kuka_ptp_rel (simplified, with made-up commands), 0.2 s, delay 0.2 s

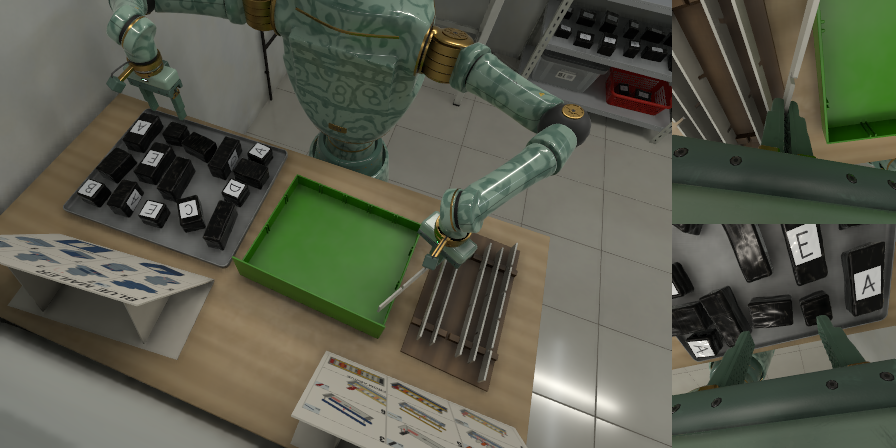R joints 101 76 -70 120 -131 133 -3, 421 -358 181, 0 0 -100, 0 -100 0, 70. L joints 117 64 -107 100 -119 104 -25, 513 376 102, -1 4 -100, -47 -88 -3, 3. Torso joints 227. Base. Camera 937 265 880, -47 -15 -87, -37 93 4

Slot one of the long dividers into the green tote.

R: PTP_REL {A1 0.01, A2 -0.05, A3 -0.01, A4 -0.03, A5 -0.02, A6 0.02, A7 0.00}
L: PTP_REL {A1 -0.35, A2 -4.90, A3 0.75, A4 4.15, A5 0.05, A6 -0.37, A7 -3.89}
L: GRIP(0.1)
